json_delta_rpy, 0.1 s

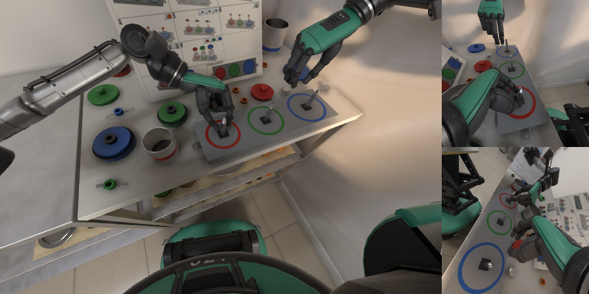R 488 -270 111, 0 0 -100, -10 99 0, 24, tips 15 28 124, 24 66 125, 7 66 125, -10 40 66, -21 39 60. L 413 -57 58, -55 -24 -80, -35 94 -4, 8, tips 15 -31 125, 15 -62 125, 7 -45 65, -10 -43 58, -22 -41 53. Base. Camera 183 -12 350, 48 -10 -87, -14 -99 4

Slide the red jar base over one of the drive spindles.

{"left": {"position": {"x": 0.3, "y": 0.6, "z": 18.4}, "rotation": {"roll": 0.0, "pitch": -0.3, "yaw": 0.4}, "grip": 0.14, "middle": {"middle_x": -0.5, "middle_y": 0.2, "middle_z": 1.6}, "ring": {"ring_x": 0.0, "ring_y": 0.6, "ring_z": 2.2}}}
